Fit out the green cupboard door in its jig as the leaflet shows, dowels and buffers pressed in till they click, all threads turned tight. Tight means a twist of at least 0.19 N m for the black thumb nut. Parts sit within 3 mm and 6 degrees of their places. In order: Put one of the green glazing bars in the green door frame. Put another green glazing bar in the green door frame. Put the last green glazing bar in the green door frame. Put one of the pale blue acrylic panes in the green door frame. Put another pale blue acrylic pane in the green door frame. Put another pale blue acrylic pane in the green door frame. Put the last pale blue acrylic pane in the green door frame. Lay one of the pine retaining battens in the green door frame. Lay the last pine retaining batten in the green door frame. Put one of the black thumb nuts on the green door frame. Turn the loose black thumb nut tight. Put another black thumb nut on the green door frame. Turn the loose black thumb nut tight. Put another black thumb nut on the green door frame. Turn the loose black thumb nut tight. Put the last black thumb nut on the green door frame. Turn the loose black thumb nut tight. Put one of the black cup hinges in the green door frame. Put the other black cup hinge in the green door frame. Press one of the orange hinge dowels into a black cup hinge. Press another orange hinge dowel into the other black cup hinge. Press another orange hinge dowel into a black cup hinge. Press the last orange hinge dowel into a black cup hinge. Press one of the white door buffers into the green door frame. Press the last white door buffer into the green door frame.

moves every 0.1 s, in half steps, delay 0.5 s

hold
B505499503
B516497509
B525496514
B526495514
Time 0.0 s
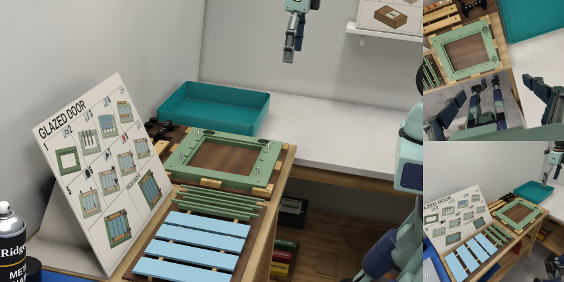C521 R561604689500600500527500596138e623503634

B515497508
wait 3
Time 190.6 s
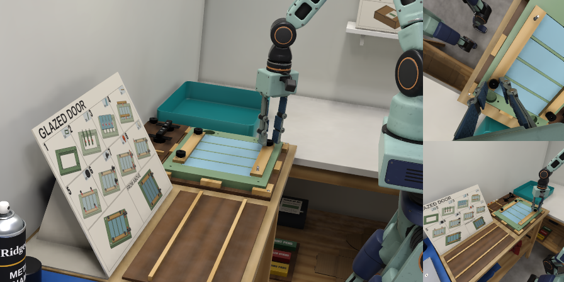C521 R553657683500600500423500437034e606518675

R500500500500594500500
R500500498500610500500
R500500500500612500500
R500500500500612500500
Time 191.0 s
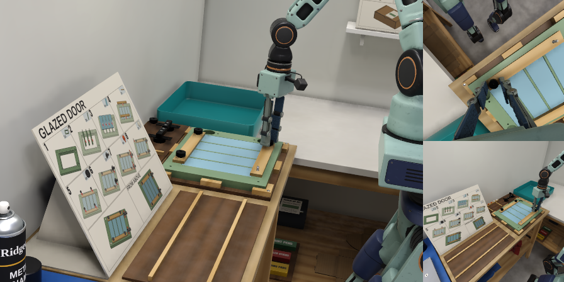C521 R553657683500600499444499417034e608519677

R500500500500612500500
R500500500500612498495
R500500500500612498500
R500498500500610500500
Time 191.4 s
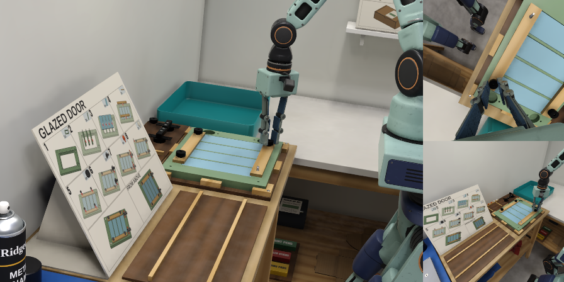C521 R553657683500600499408499460023e605517673

R500498500500612498500
R500498502500610498500
R502498500500610500500
R502498500500612500500
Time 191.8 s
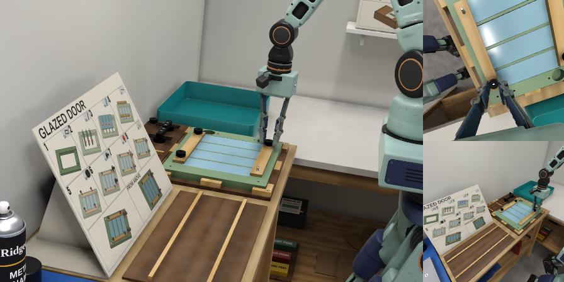C521 R553658683500600499410500544022e600515666

R500498500500610500500
R500498500500612500500
R500498500498606500500
R500498500498582500500
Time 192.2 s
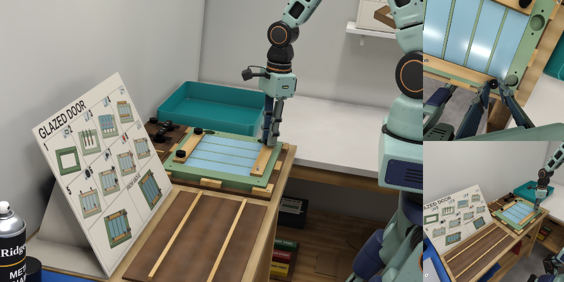C521 R553658683500600500473500596022e595514660

R500498500500554500500
R500498500500540500500
R500498500500538500500
R500498500500540500500
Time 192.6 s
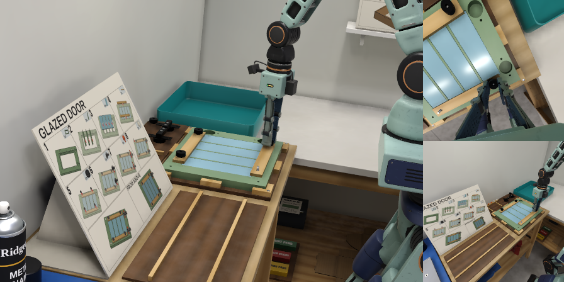C521 R553658683500600500555500583022e591514654

R500498500500540500500
R500498500500540500500
R500498500500540500500
R500498500500540500500
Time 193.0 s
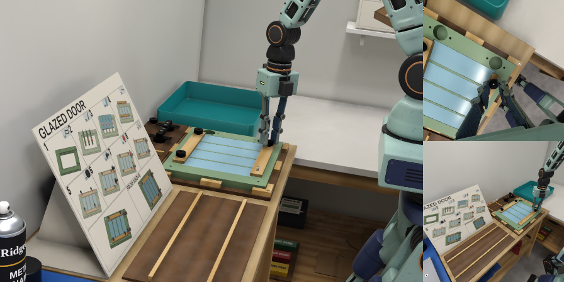C521 R553658683500600499588500547022e589514651

R500498500500538500500
R500498500500538500500
R498498500500540500500
R498498500500540500500
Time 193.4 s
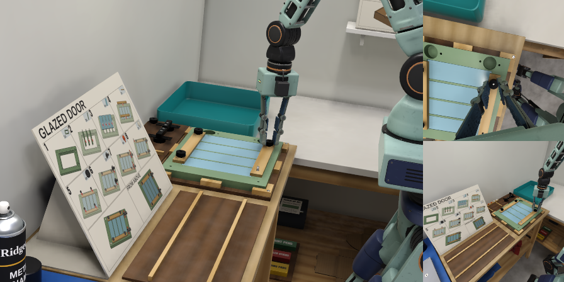C521 R553658683500600500598500518022e587514649

R498498500500540500500
R500498500500540500500
R500498498500538500500e499500496
R500498498500538500500
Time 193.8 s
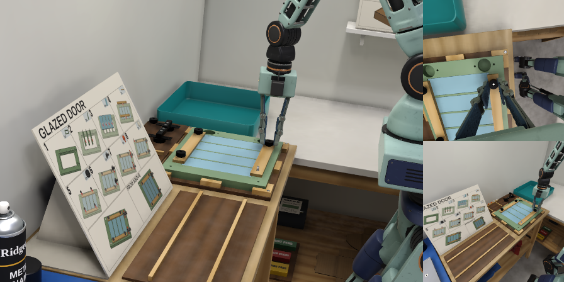C521 R553658683500600500599500489022e585515647

R500498500500540500500
R500498500500540500500
R498498500500538500500
R498498500500530500500
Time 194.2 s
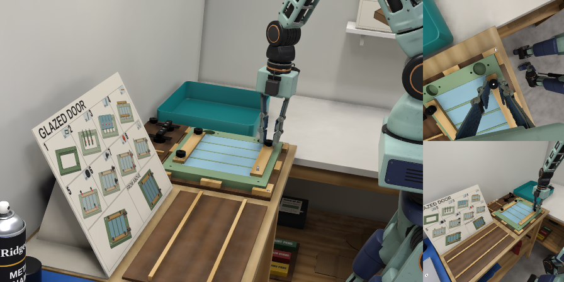C521 R553658683500600500591500458022e584515644

R500500500500498500500
R500500500500486500500
hold
hold
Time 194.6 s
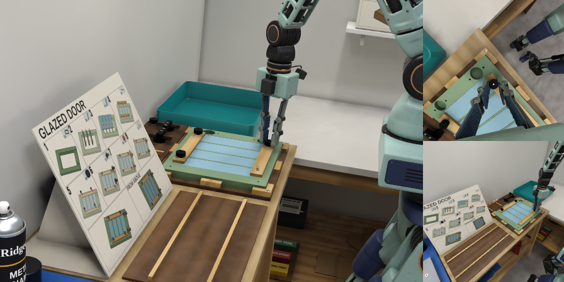C521 R553658683500600500575500434022e583515643

hold
R500500500500516500500
R500500500500534500500
R500500500500528500500
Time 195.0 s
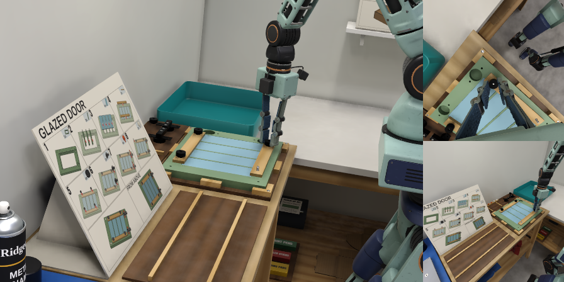C521 R553658683500600500570499429022e582516643

R500500500500512500511
hold
hold
hold
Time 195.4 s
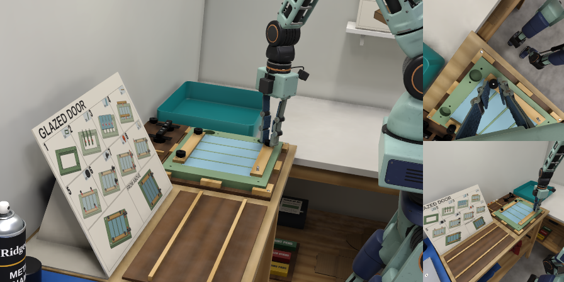C521 R553658683500600499565499424022e582516642

hold
hold
R494484503500496500500
R483470511502486500500
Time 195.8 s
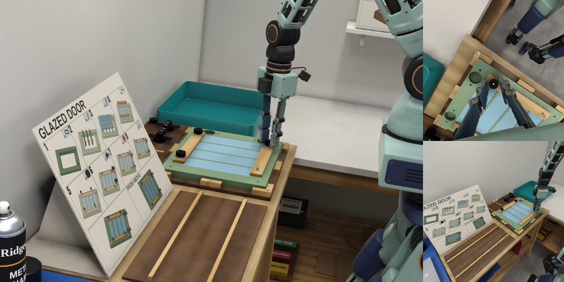C521 R553658683500600499559499419034e581516641

R454476527504462497500
R426492546505438495500
R411502554505428495500
R409500556506424497500
R409498556508424499500
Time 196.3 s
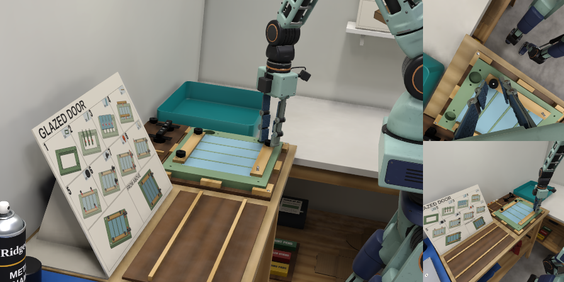C521 R552657683501600499559499419034e582515641

R409498554508424501500
R407500554508422501500
R407500556509422503500
R407500556509424505500
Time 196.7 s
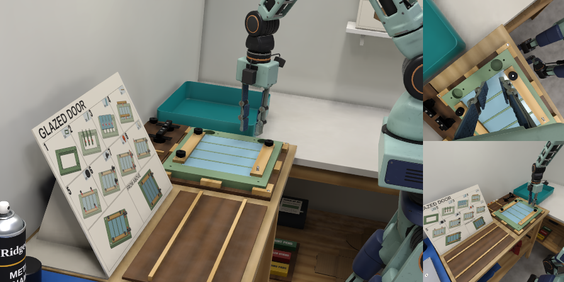C521 R538654692503600503586499450034e576520644

R409500556509424505500
R407500554507422505500
R409500554505424507500
R407498554505424509500
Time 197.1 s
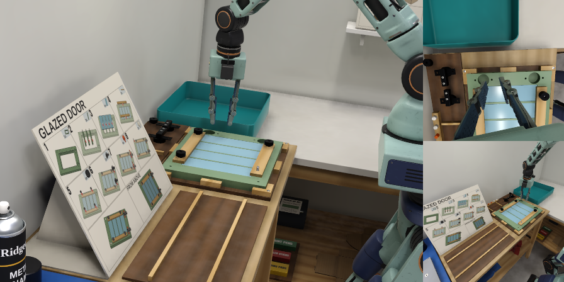C521 R518653704500600509600499506034e569528652

R411500552505426509500
R424510544505432507500
R443522535503446506500
R465532520501470506500
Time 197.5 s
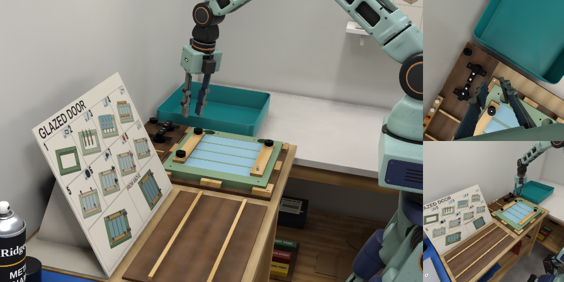C521 R498653716492599511579500561034e565539663

R481536509
R492524503502500502500
R498508502
R500502500
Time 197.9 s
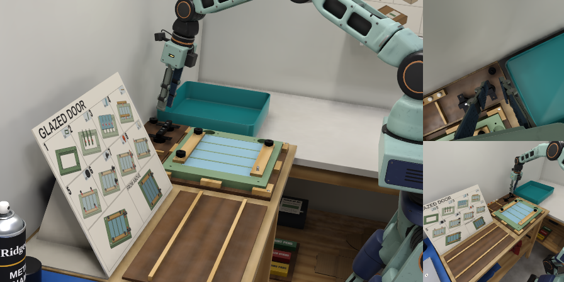C521 R479654727481598507535500594034e561557677

hold
hold
hold
hold
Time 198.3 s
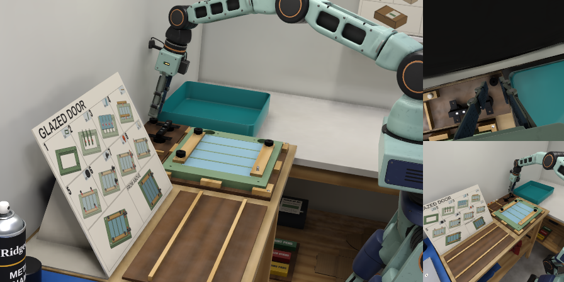C521 R474661730479598504523501597034e559569680

R500510500
R498518500
R498522500
R500520500
R500514500
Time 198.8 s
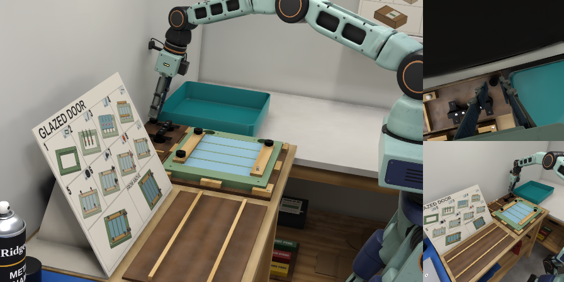C521 R474661730479598505523500597034e559568680

hold
hold
R500498498498500500484
hold
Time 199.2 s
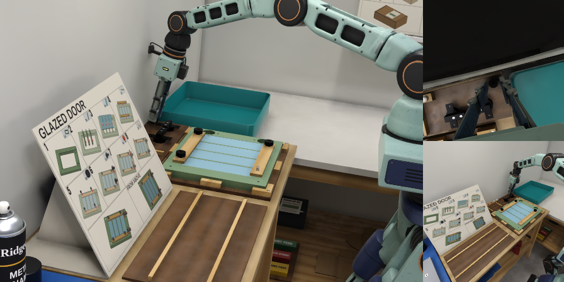C521 R474665730479598505523500597034e559570680

R500500500500500500500
hold
hold
R500500502500500500492
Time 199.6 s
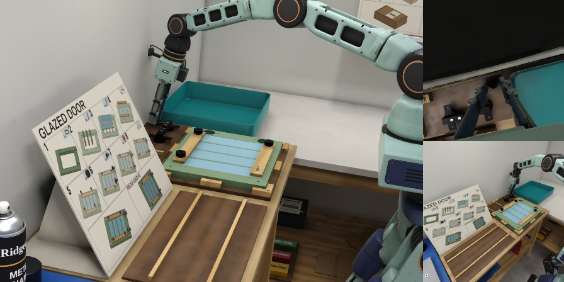C521 R474666730479598505523500597034e559571680

hold
hold
hold
R500480500
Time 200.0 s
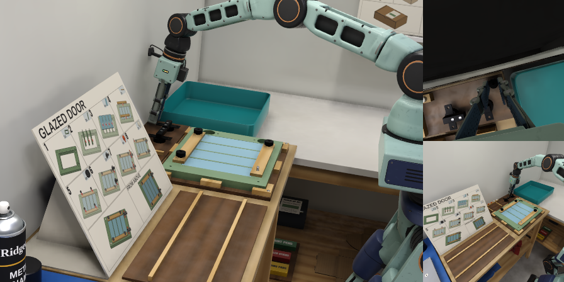C521 R474666730478598504523501597024e559572680

R503458495
R515440481500492500500
R529442465500484500500
R544458445500476500500
R556482427498468498500
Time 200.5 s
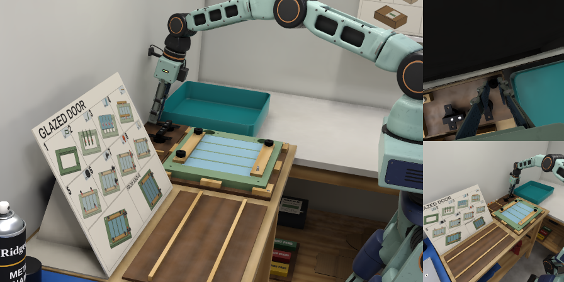C521 R474666730478598504523501597024e559572680

R561496420498464498500
R565500419498462498500
R566500415498462498500
R564500415500462498500
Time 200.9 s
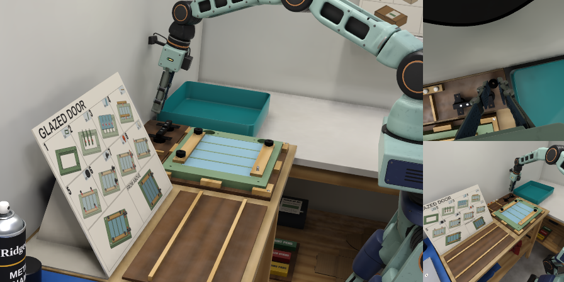C521 R477655727478597504517500599024e562558679

R562502418500464498500
R562502418498464498500
R564500417498464498500
R562498418498464498500
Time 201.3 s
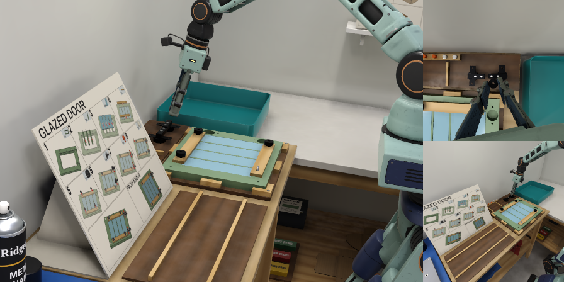C521 R490652710477597498491500600024e573540676

R564498415498462498500
R564500417500462498500
R562500418500464498500
R562498418498464498500
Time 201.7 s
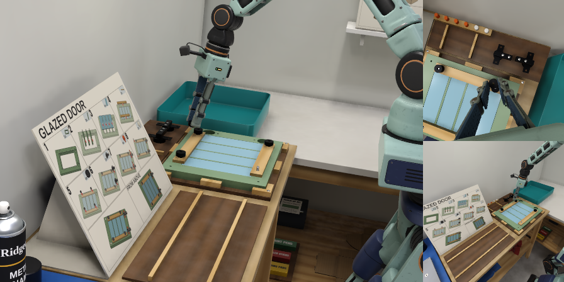C521 R504652691479597492463500593024e582528672

R562498418498462498500
R563500420498464498500
R561500420498464498500
R559500422500466500500
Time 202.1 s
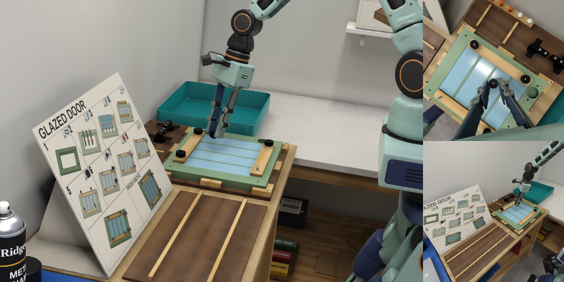C521 R518652673482597486438500579024e591521668

R547504438500474500500
R532510459498482498500
R513508480498490498500
R505506495
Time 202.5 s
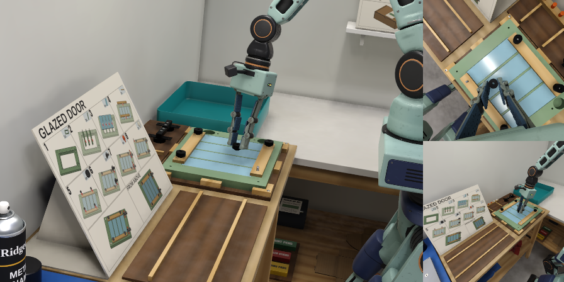C521 R532652654487597482419500559024e597515664

hold
R500502500
hold
hold
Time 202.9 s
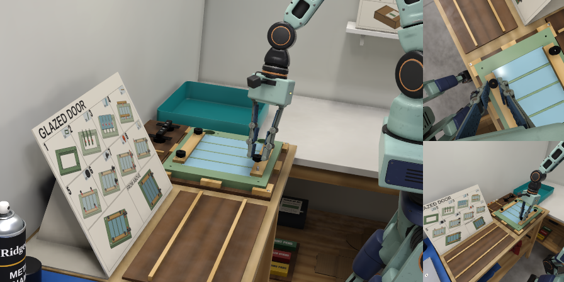C521 R542652641491597480409500541024e599512660

hold
hold
hold
R498508500
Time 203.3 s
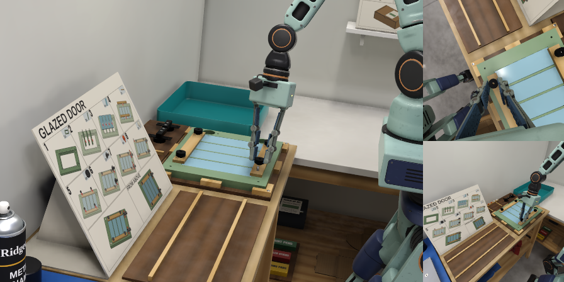C521 R543653640492597479408501540024e599513660

R498514500
R498516500
R498514500
R500510500
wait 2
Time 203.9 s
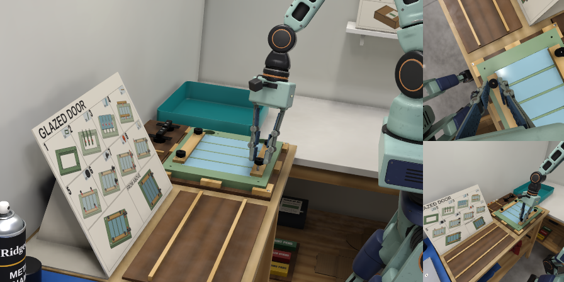C521 R543654640492597479408501540024e598513660

R500504500507462507510
R500504498516424512500
R499502496518410511500
R499498496516410510500
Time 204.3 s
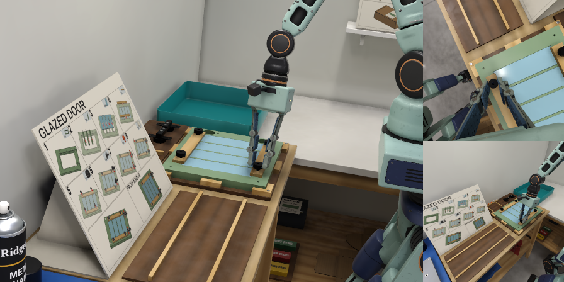C521 R543657640492597479408501540024e596515662

R500498500515410508500
R500500500515410506500
R497500496515410504500
R500498498514412502500
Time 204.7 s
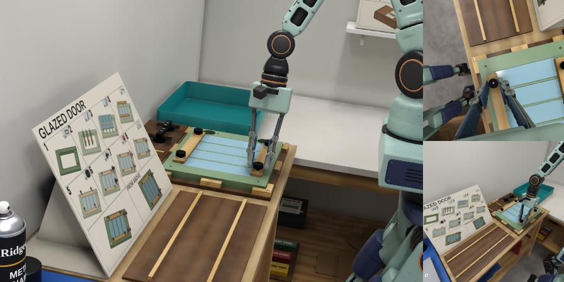C521 R543657640493598482401495513032e596515662

R500498498512414500500
R500500498510420499500
R498500498506448499500
R500500500502480500500
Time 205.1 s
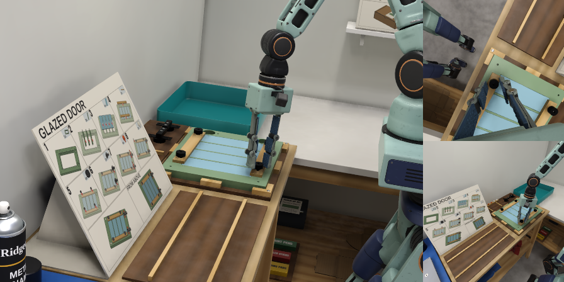C521 R543657640496599490417491445034e594516662

hold
R500500500
hold
hold
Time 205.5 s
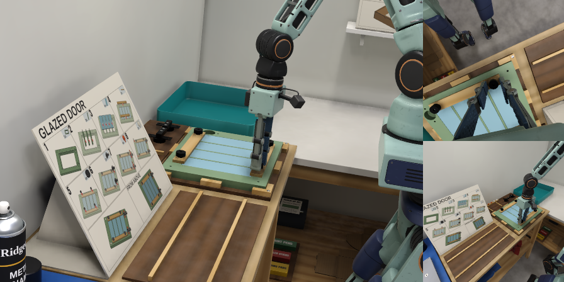C521 R543657639500600498468498405034e592518664

hold
R500500500500548500484
R500500500500594500500
R500500498500608500500
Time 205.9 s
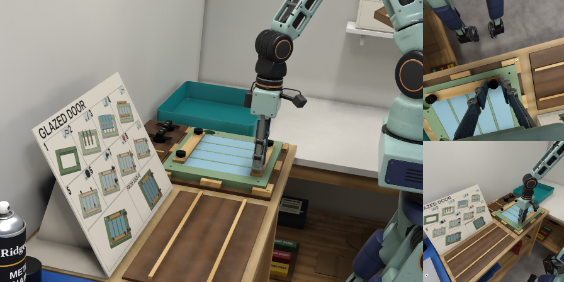C521 R542657639500600499477499403034e592518664

R500500500500608498500
R500500500500610498500
R500500500500610500493
R500500500500610500504
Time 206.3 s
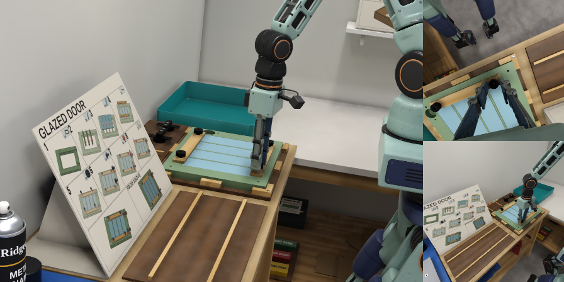C521 R542657639500600499453499412028e592517663

R498498500500610500500
R500498500500608500500
R498498500500610500500
R498498500500610498500
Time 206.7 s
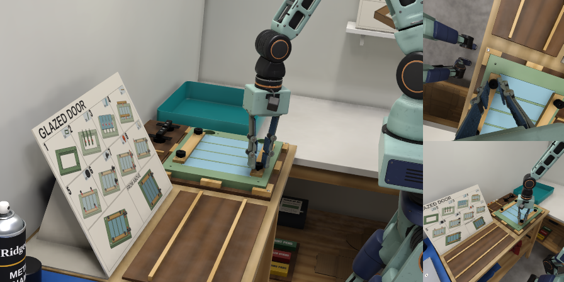C521 R542657639500600499403500475023e590514654

R498498500500608498500
R500498500500610500500
R500498500500608500500
R500498500500610500500
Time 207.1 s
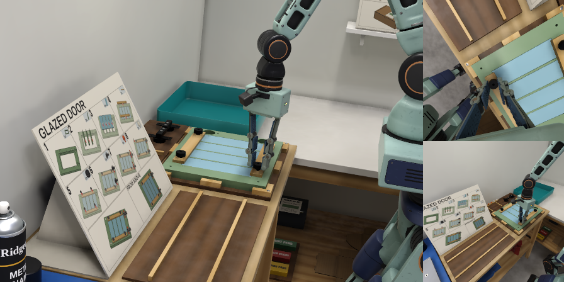C521 R542657639500600499417500556023e589512646

R500498500500610500500
R500498500500610500500
R500498500500610500500
R500498500500610500500
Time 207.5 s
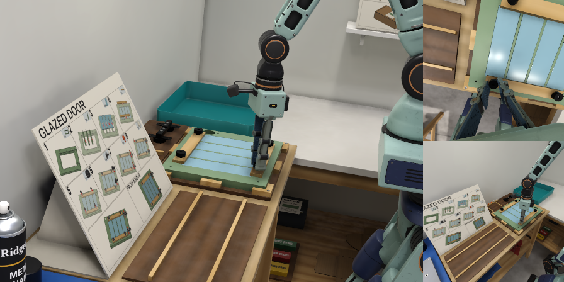C521 R542657639500600499486501599023e588512639

R498498500500608500500
R498498500498610500500
R498498500500610500500
R498498500500610500500
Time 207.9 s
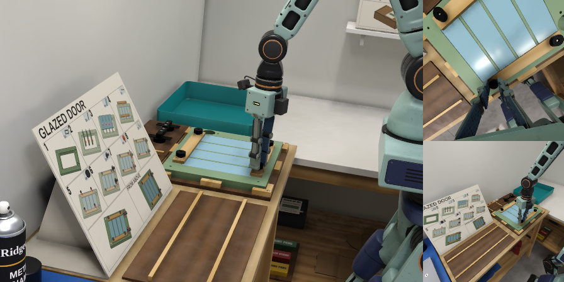C521 R542657639500600500565500576023e587511633

R498498500500608502500
R498498500500610500500
R498498500500594500511
R498498500502514502500
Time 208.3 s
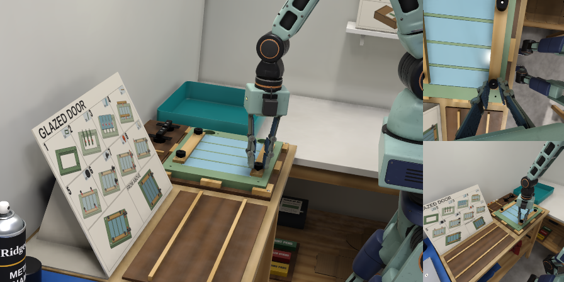C521 R542657639501600499600499502023e586512627

R500500500502428500500
R502500500500390500500
R502500500500382500500
R502500500500382500500
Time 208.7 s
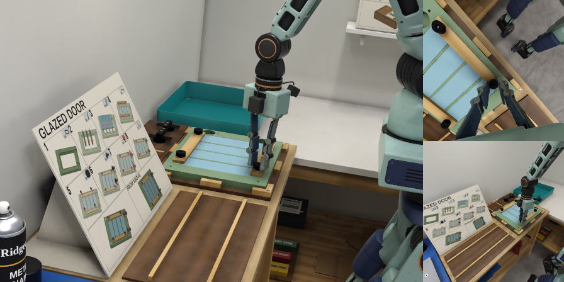C521 R543657639501600499570499428023e585513621

R500500500500384500500
R500500500500382500500
R500500500500382500500
R500500500500384500500
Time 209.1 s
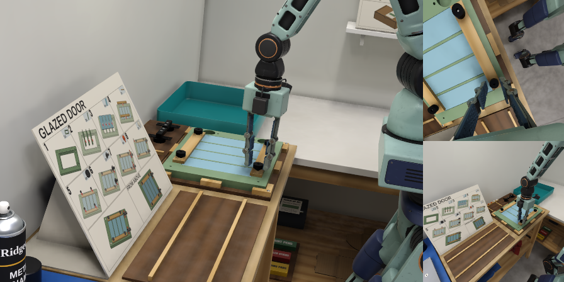C521 R542657639500600500596500472034e586512623

R500500500500384500500
R500500500500382500500
R500502500500382500500e506502538
R500502500500382500500
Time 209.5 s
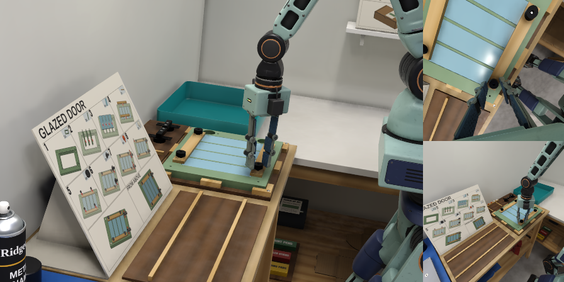C521 R542657639500600499582500557034e587511629

R500500502500384500500
R500500500500384500500
R502500500500384500500
R502500500500384500500
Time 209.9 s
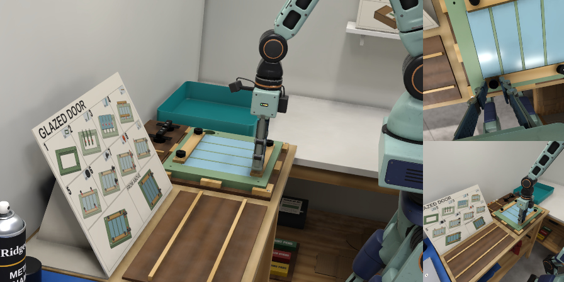C521 R542657639500600499507500600034e588511636

R500500500500384500500
R500500500500384500500
R500500500500384500500
R502502500500384500500
